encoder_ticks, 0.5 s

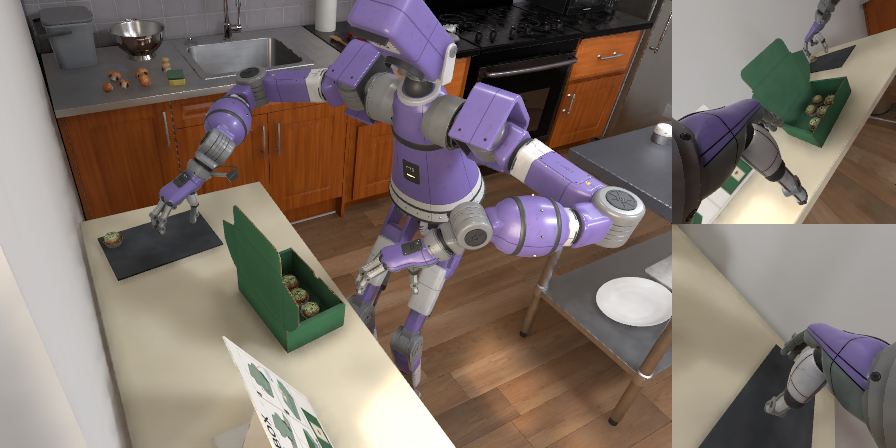R joints 79 72 -68 108 37 -55 54, 547 -359 950, 15 -12 -98, 98 -9 16, 76, tips 15 1 124, 24 92 125, 7 92 125, -10 40 66. L joints 64 82 -45 130 85 -44 -4, 417 201 1016, 11 -13 -99, -66 73 -17, 96, tips 15 12 123, 21 -104 125, 4 -106 126, -13 -106 122. Torso joints 460. Base. Camera 1111 615 1772, -62 -50 -60, -66 75 5
2946,2866,1272,3276,2471,1424,2662,76,15,1,124,24,92,125,7,92,125,-10,40,66,2771,2977,1532,3525,3019,1546,2007,96,15,12,123,21,-104,125,4,-106,126,-13,-106,122,460,0,0,2048

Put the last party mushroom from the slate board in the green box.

2993,2739,1288,2943,2486,1453,2626,76,15,1,124,24,92,125,7,92,125,-10,40,66,2770,2977,1532,3525,3019,1547,2007,96,15,12,123,21,-106,124,4,-106,126,-13,-107,122,460,0,0,2048
